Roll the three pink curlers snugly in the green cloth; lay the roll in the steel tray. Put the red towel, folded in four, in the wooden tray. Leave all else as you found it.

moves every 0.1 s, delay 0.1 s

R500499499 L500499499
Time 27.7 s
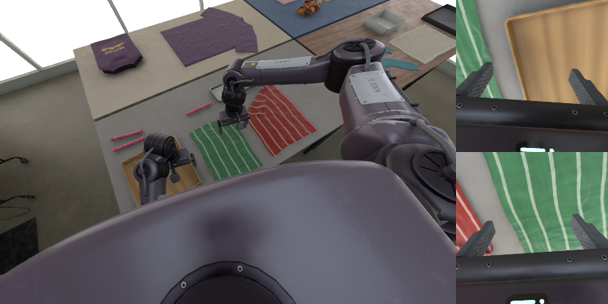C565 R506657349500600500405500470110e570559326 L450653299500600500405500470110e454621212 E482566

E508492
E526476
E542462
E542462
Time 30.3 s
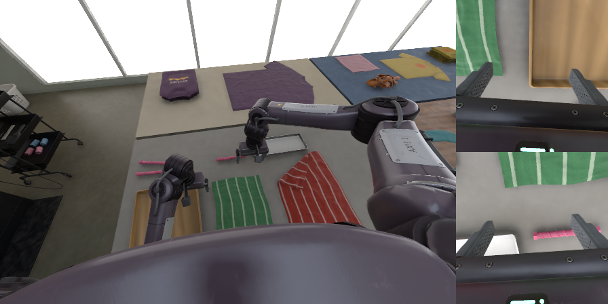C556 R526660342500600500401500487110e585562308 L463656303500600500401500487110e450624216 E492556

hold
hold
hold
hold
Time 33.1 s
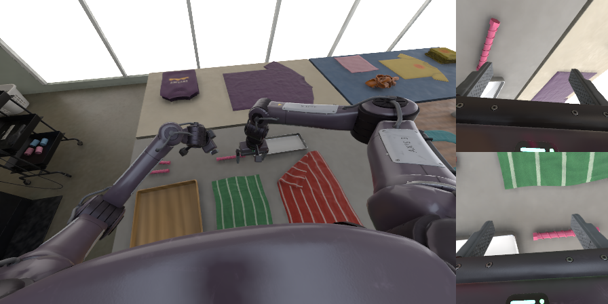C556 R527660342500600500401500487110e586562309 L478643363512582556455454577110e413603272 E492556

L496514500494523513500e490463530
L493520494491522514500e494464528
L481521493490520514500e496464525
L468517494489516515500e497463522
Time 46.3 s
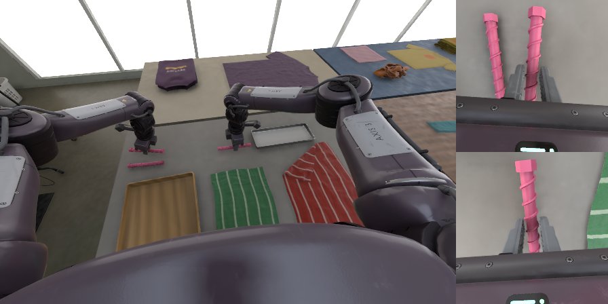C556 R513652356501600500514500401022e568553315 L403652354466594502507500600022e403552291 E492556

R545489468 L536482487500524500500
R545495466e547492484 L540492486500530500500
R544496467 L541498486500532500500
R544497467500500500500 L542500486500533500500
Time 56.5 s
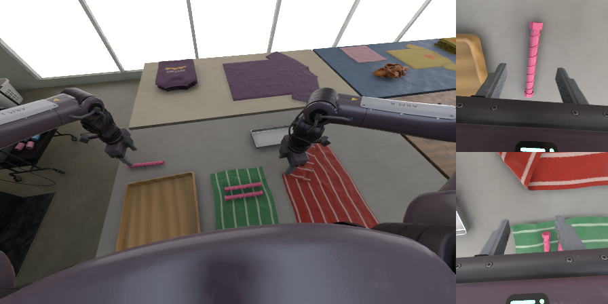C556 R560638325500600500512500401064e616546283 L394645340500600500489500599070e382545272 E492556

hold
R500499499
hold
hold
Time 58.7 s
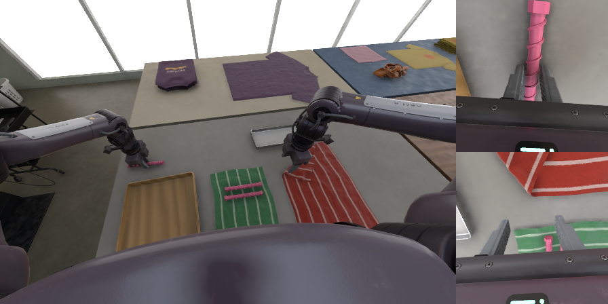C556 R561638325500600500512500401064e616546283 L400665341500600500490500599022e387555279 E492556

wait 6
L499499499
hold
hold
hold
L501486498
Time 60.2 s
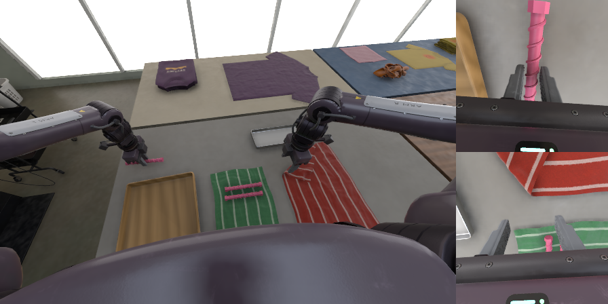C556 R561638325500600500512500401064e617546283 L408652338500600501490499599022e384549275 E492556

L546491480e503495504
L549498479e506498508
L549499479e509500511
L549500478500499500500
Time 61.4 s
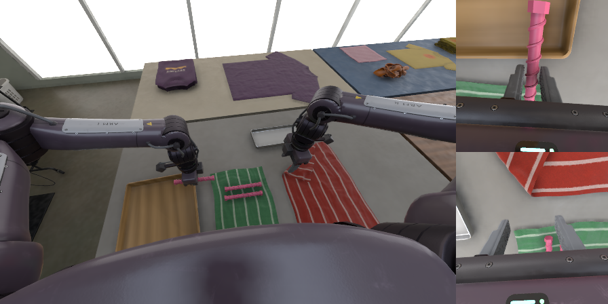C556 R561638325500600500512500401064e616546283 L471650311500600501489499599022e405552293 E492556

L548499479
L548499479e545499518
L548499479e549495516
L548500479e549500512
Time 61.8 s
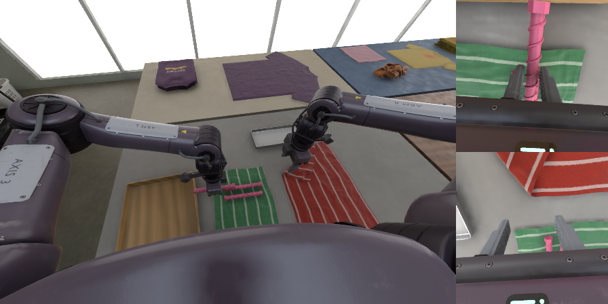C556 R560638325500600500512500401064e616546283 L492650302500600501488499599022e424553301 E492556

L547502479e548506508
R499499499 L546507479500499500500
L543512481
L534515485
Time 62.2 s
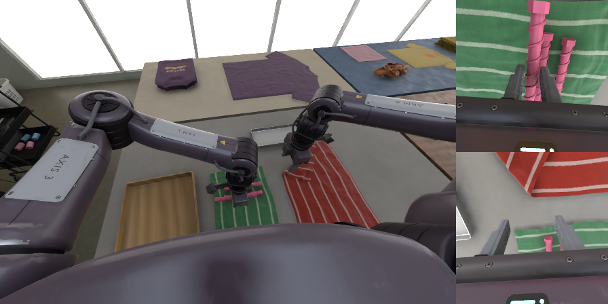C556 R560637325500600500512500401064e616546283 L512652293500600500487500599022e445556303 E492556

L521516490
L509515495
L501514498
L499512499
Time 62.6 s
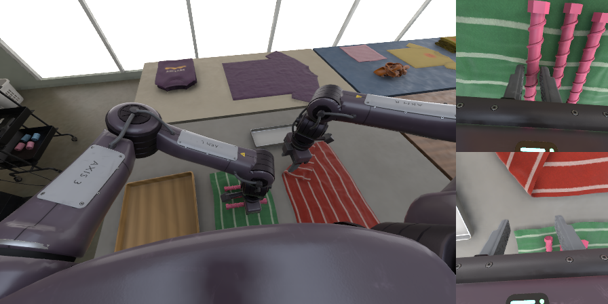C556 R560637325500600500512500401064e615546284 L518659290500600501487499599022e451561302 E492556

L499512499500500500510e499510498
L499508504500500500509e498509498
L498505507
L498502505
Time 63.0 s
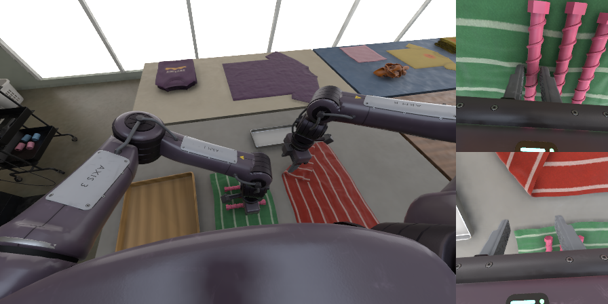C556 R560638325500600500512500401064e615546284 L518664292500600500487500599032e451565301 E492556

hold
hold
hold
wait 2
L498487500
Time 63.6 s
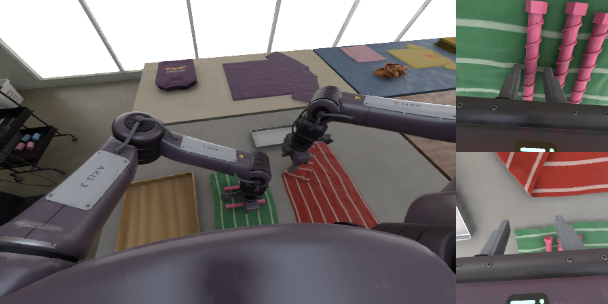C556 R560638325500600500512500401064e615546284 L518664293500600500487500599031e451565301 E492556

L496475503
L490470512e488480504
R497500499500500500503 L482471521500500500535e485467505
R489505501e492500511 L476478529e480470504
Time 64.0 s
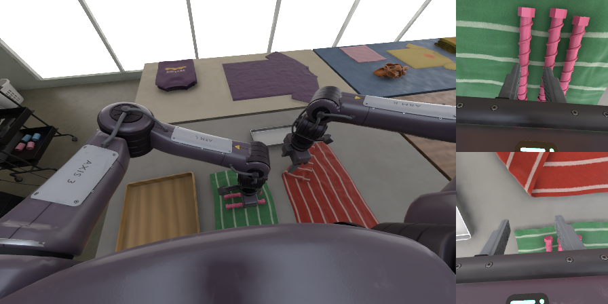C556 R560638326500600500512500401064e615546284 L514652298500600501487499599031e446555303 E492556

R480510504 L473486533e477483502
R470515508 L472492536e477490500
R464519508 L471497536e479494499
R462518509 L471499537e482494499
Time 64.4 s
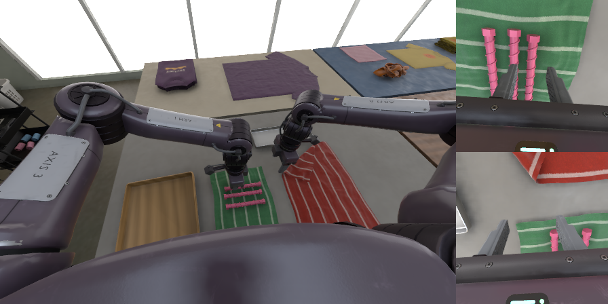C556 R548644329500600499512499401067e607547295 L502648314500600500487500599055e436549303 E492556

R463516508 L473501534
R468511506 L478503527
R477506504500499500500 L484504518
R488502502 L492502509
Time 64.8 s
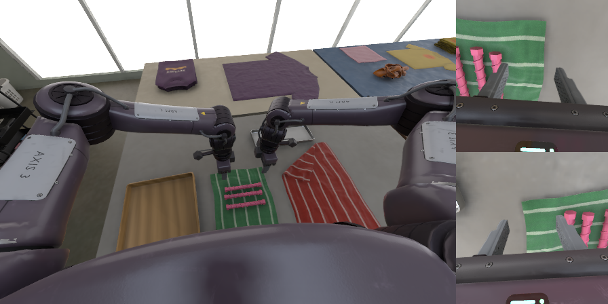C556 R535651332500600499513499401067e596550304 L493651326500600500487500599066e431549302 E492556

R496500500
hold
hold
L499499499
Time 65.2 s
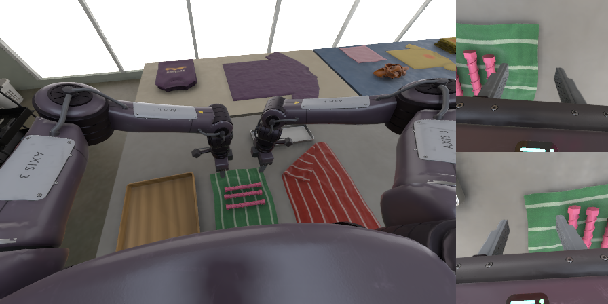C556 R534651333500600499513499401067e594550305 L492651327500600500487500599066e430550302 E492556

hold
R498499499 L498499499
L498499499
hold
R499499498
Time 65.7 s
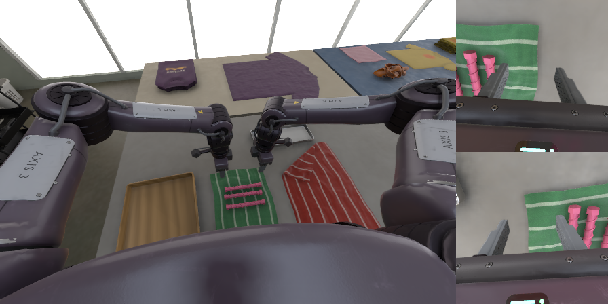C556 R534651332500600499513499401067e594550305 L492651327500600500487500599066e430549302 E492556

hold
hold
R496515496500501500467 L496516497500500500468
R493529494 L493530495
R493530494 L492530495500501500500
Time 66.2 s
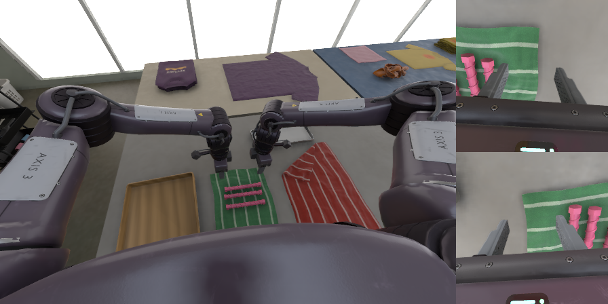C556 R532658331500600499512499401067e592554306 L491658327500600500487500599066e430553302 E492556

R494522496 L493522498
R497516496501500500500 L496516497
R500511497 L499511498
R500506499 L500506499
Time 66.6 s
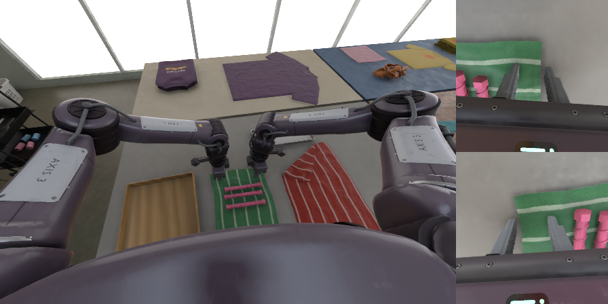C556 R531666330500600500512500401034e590558307 L489666326500600500488500599034e431558301 E492556

R499502499500500500466 L500502499500500500466
R500500497 L500501497
R500500494 L499501495
R500500493 L499501493
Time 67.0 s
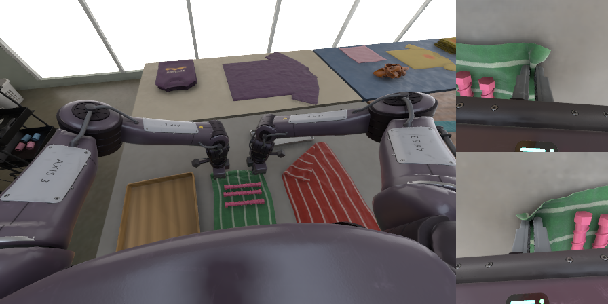C556 R531666329500600500512500401001e590559307 L490666325500600500488500599002e431559302 E492556

R501500494 L499501493e499499500
R501500494e500500501 L499501493e501498500
R501500494 L499501493500500500500
R500500495 L500501495
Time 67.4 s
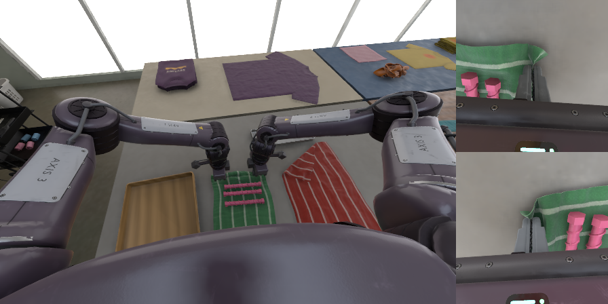C556 R531665327500600500512500401001e591558307 L490665323500600501488499599002e430557302 E492556

R500500497
hold
L499501498
hold
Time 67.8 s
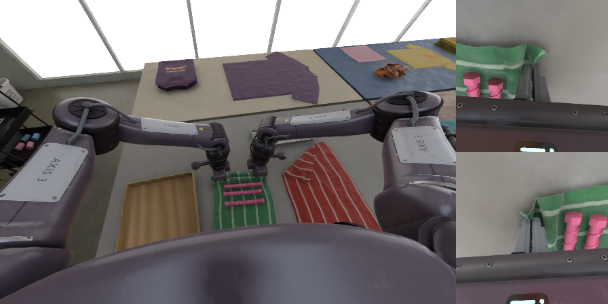C556 R532666327500600500512500401001e591558307 L490665323500600501488499599002e430557302 E492556

hold
R500497498 L499497497
R500492496 L499493495
R500483492 L501485490
R500476486 L502477484
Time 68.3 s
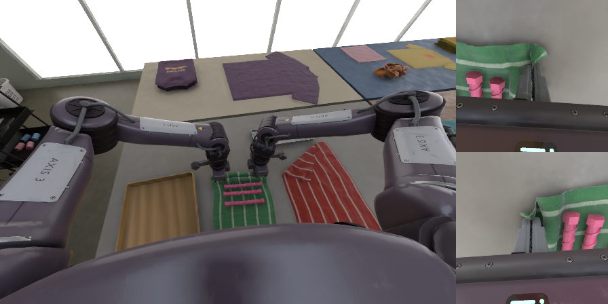C556 R532663326500600499512499401001e593556305 L490663321500600500488500599002e429555301 E492556

R502473476 L503473475
R503474468 L504474467
R504479462e512491492 L505479462e496489499
R505486459e511493493 L505486459
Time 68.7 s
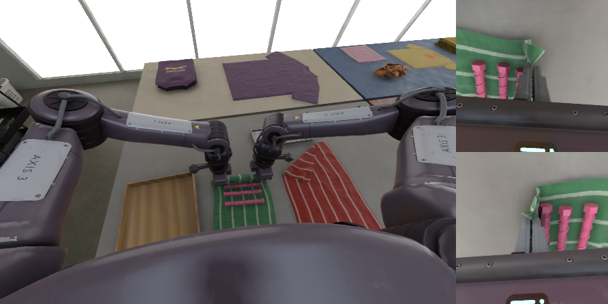C556 R533652315500600500512500401001e599552302 L492652310500600501488499599002e426550301 E492556

R505494458 L505494458
R505500457 L505500457
R505507458 L504508458
R504513460 L504513460
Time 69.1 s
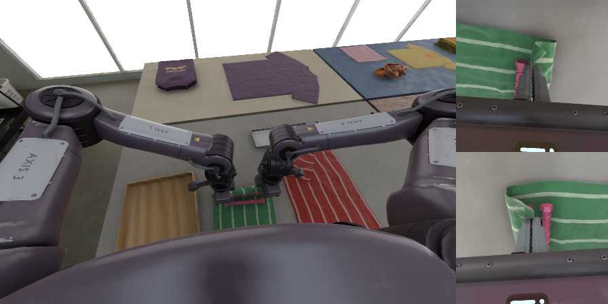C556 R535650297500600500512500401001e602553299 L494650292500600501488499599002e428553302 E492556

R503514469 L504515469
R502513479 L503513479
R501513489 L501513488
R500513494 L499513494e503505500
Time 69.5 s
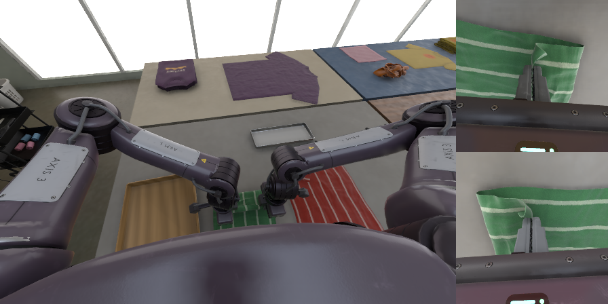C556 R536657285500600500512500401001e602558299 L495657280500600500488500599002e432559302 E492556

R500512497 L499513498
R500512497500500500523 L500512498500500500522
R500507495 L500507494
R500501493 L500501493
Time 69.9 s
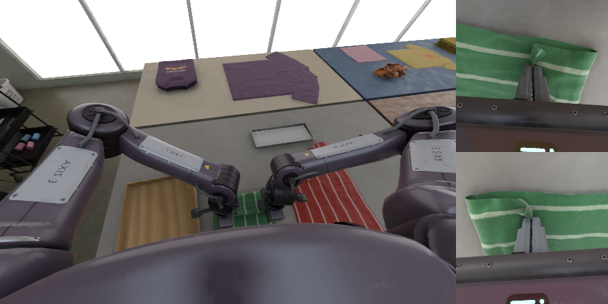C556 R537662284500600499512499401001e602561298 L496663279500600500488500599002e434561302 E492556

R499499494 L500499494
hold
hold
hold
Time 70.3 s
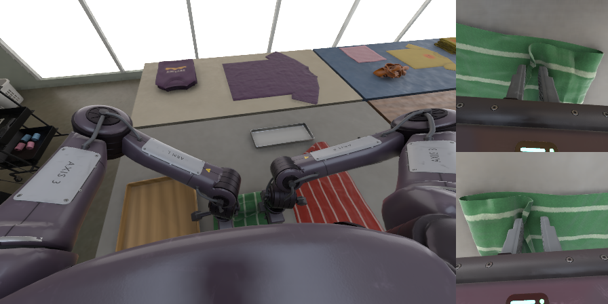C556 R537662282500600499512499401024e602562299 L496663278500600500488500599024e434562302 E492556

hold
hold
R500494496e499494502 L499494496
R500487494 L499487494
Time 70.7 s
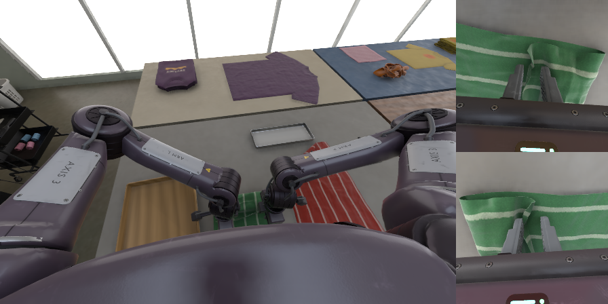C556 R537662282500600499512499401024e602561299 L496662278500600500488500599024e434561302 E492556

R495480495 L495480495
R488476496 L488476499
R473477495500503500500 L473477502500503500500
R459481493500507500540e445491533 L459482502500506500540
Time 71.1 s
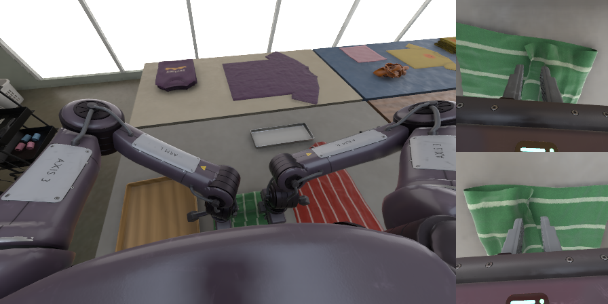C556 R533653281500600500512500401024e595558304 L492653277500600500488500599024e427555302 E492556

R451488492500508499540e429486535 L450489503500508499540e447480485
R449493492500508499540e428487526 L448494503500508499540
R449496491500508500540e433488517 L450496502500508500535
R451498491500508500540e438492509 L451498502500508501500
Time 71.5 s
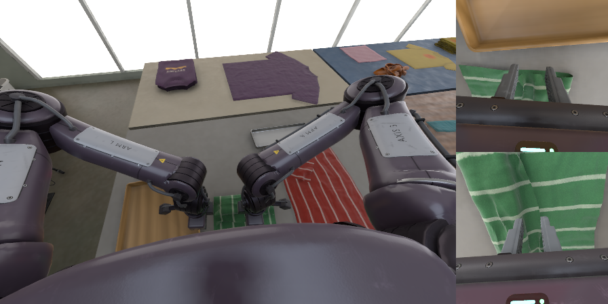C556 R513649278501600500500500400026e565552316 L472649278501600500500500600052e404547292 E492556

R452499491500508501533e441490503 L451500503500508501500
R453501492500508501500e448494499 L453502502500508500500e450500453
R462504494500506500500e462503496 L462503502500506500500e460509457
R473505495500504500500e476507497 L472504501500505501500
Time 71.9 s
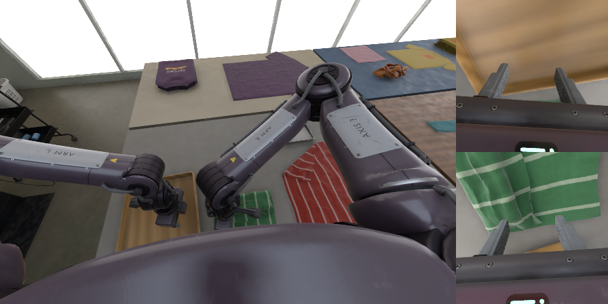C556 R492649275501600500488500401066e542550316 L451649280501600500512500599066e383547274 E492556

R487503497 L487503501
R498500499500501501500
L502499500
hold
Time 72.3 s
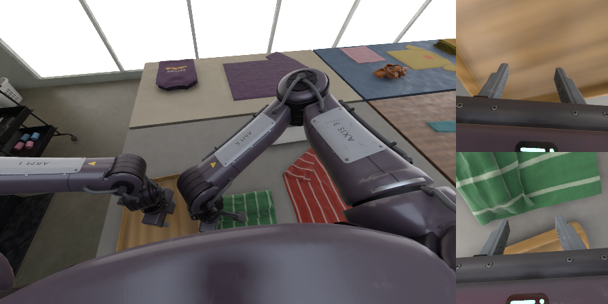C556 R487650274501600500485500401066e539551316 L446650281500600500515500599066e381547271 E492556

hold
hold
R501500499
L502500500
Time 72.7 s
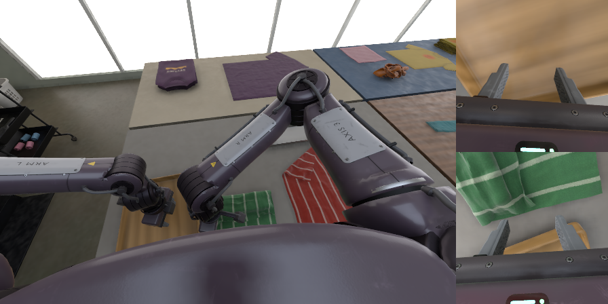C556 R487650274501600500485500401066e539552316 L445650281500600500515500599066e381547271 E492556

R503500500
hold
L501499499
hold
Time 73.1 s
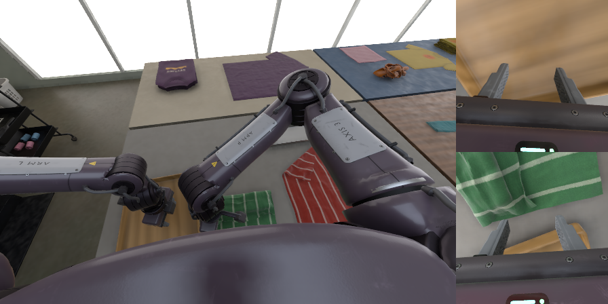C556 R487650275501600499485500401066e539552316 L445651281500600500515500599066e381547271 E492556

B499498501
B494491506
B488480512
B482470519
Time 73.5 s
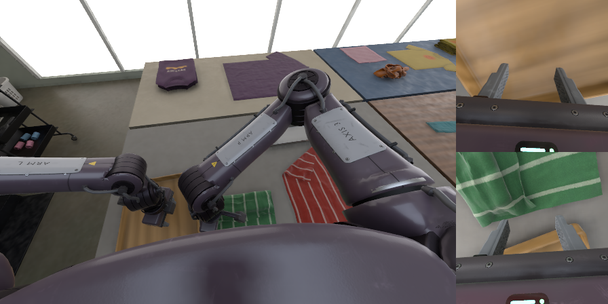C556 R488650274501600499485499401066e542551315 L446651280501600500515500599066e384547269 E492556

B477462524
R503499498 B473455528
B470449531
B469446534
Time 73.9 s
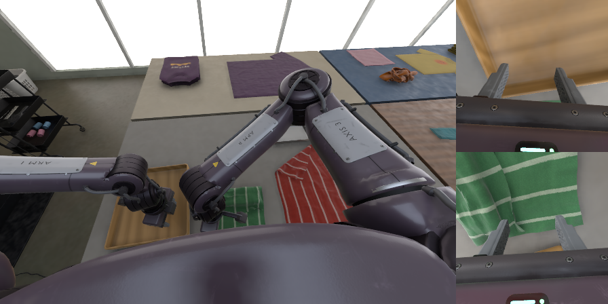C556 R488650274501600500485500401066e542551315 L446650281500600500515500599066e384547268 E492556

B468444535
B469445534
B470448532
B472453529
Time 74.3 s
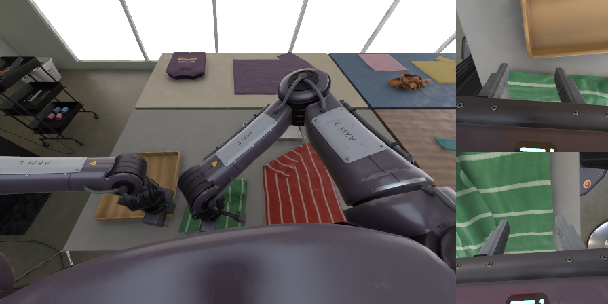C556 R487650275500600500485500401066e541552316 L445650281500600500515500599066e383548269 E492556

B476459526
B481467521
B486476515
B491486509
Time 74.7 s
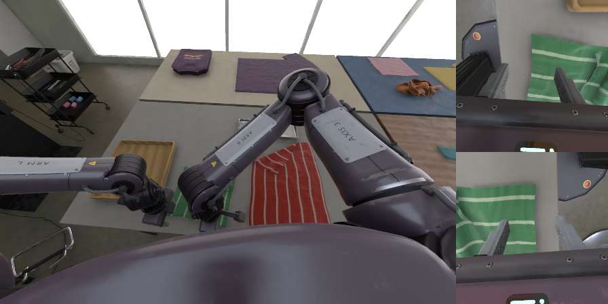C556 R486650275500600500485500401066e539552316 L445650282500600500515500599066e381548271 E492556

hold
hold
hold
hold
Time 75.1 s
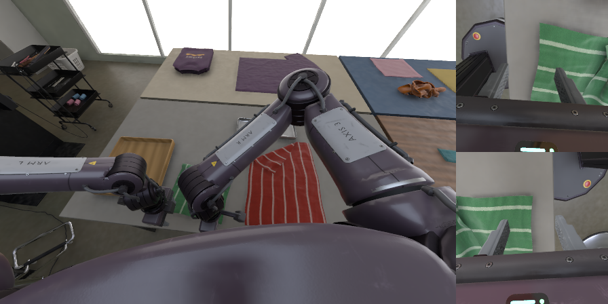C556 R487650275501600499485500401066e539552316 L445651281500600500515500599066e381547271 E492556

hold
hold
hold
hold
